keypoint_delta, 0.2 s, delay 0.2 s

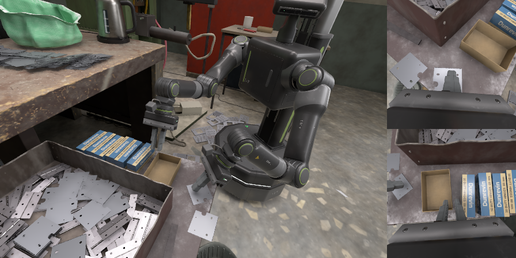R -90 461 527, -12 90 -42, -96 0 28, 15. L 57 515 404, -55 82 -16, -28 0 96, 0. Camera 538, 5 58 82, 100 -9 0

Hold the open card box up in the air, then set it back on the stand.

R500500500 L520512496500500500500500500
